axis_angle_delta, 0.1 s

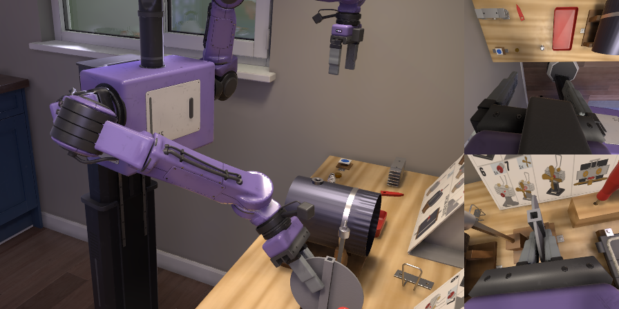R 654 -148 122, 69 14 -71, 20 -98 0, 17. L 393 420 417, 0 0 -100, 0 -100 0, 94. Base. Camera 983 -859 686, -56 74 -37, 79 62 3

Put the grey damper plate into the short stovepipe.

right position: -0.1 0.0 3.2; rotation: -0.08 -1.00 0.06 0.6; gripper: 0.0
left position: -0.1 0.0 0.0; rotation: 0.01 -1.00 0.09 0.1
